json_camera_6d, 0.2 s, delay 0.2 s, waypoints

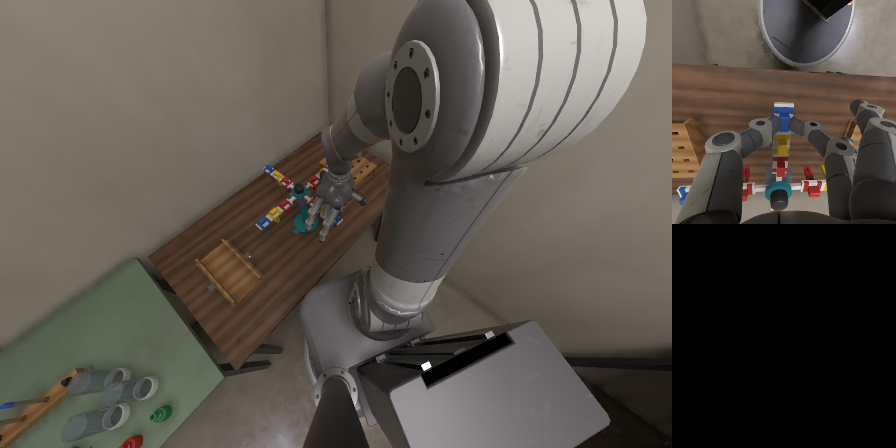R -3 -32 747, -6 56 83, -64 61 -46, 7, tips 0 -16 175, 30 95 176, 0 15 177, -30 94 176. Base. Camera 869, 0 -50 -86
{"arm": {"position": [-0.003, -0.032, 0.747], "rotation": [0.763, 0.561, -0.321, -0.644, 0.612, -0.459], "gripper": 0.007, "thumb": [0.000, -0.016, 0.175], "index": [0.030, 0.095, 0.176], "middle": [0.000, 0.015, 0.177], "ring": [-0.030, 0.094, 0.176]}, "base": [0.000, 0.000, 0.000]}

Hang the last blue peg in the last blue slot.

{"arm": {"position": [-0.003, -0.032, 0.747], "rotation": [0.763, 0.561, -0.320, -0.643, 0.612, -0.459], "gripper": 0.000, "thumb": [0.000, -0.005, 0.171], "index": [0.030, 0.094, 0.176], "middle": [0.000, -0.001, 0.170], "ring": [-0.030, 0.095, 0.176]}, "base": [0.000, 0.000, -0.001]}
